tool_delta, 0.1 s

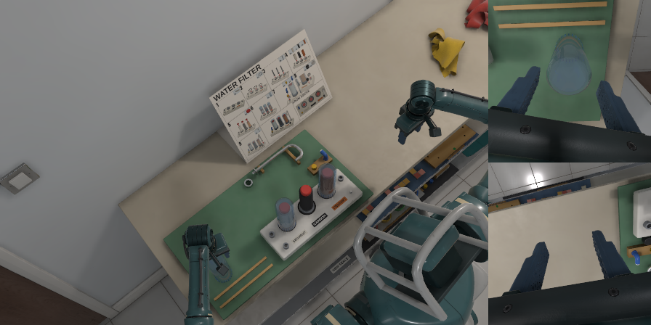R 327 1330 769, 0 100 0, -78 0 -62, 54. L -278 1393 421, 0 100 0, -92 0 -40, 70. Base. Camera 2393, -12 88 47, 99 13 0

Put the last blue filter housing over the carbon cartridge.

R500500500 L500500532 B500500500
